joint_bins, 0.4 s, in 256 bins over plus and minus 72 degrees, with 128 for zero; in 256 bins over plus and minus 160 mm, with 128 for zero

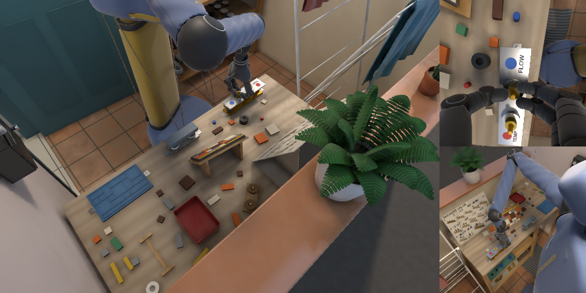R joints 90 46 -123 133 -66 -24 20, 484 -236 80, 3 -2 -100, -89 45 -4, 13, tips 0 -19 158, 15 16 160, -15 17 160. Torso joints 811. Base. Camera 721 -1112 1009, -19 51 -84, 93 36 1

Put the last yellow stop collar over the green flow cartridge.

129 128 129 129 127 129 129 33 128 122 129 128 133 129 128 134 129 128 128 128 128
